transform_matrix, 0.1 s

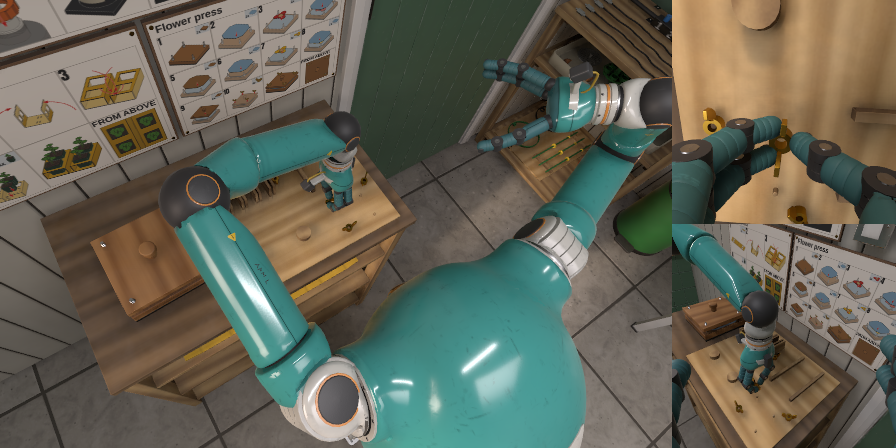R 317 -218 390, 66 67 -34, 74 -65 15, 126, tips 0 -75 146, 12 74 147, -12 74 147. L 439 -25 61, -3 -1 -100, 100 1 -3, 6, tips 0 13 145, 12 -9 146, -12 -12 146. Base. Camera 83 292 892, 32 -31 -89, -54 -84 10
right matrix: 0.119 0.740 0.662 0.317 0.352 -0.655 0.669 -0.218 0.928 0.154 -0.339 0.390; gripper: 0.126; thumb: 0.000 -0.075 0.146; index: 0.012 0.074 0.147; middle: -0.012 0.074 0.147
left matrix: -0.008 0.999 -0.031 0.439 1.000 0.008 -0.009 -0.025 -0.009 -0.031 -0.999 0.061; gripper: 0.006; thumb: 0.000 0.013 0.145; index: 0.012 -0.009 0.146; middle: -0.012 -0.012 0.146
base: 0.000 0.000 0.000

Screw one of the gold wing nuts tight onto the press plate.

right matrix: 0.119 0.740 0.662 0.317 0.353 -0.655 0.669 -0.218 0.928 0.154 -0.339 0.390
left matrix: -0.051 0.998 0.049 0.452 0.998 0.052 -0.020 0.016 -0.023 0.048 -0.999 0.086; gripper: 0.000; thumb: 0.000 0.004 0.141; index: 0.012 -0.003 0.144; middle: -0.012 -0.004 0.143
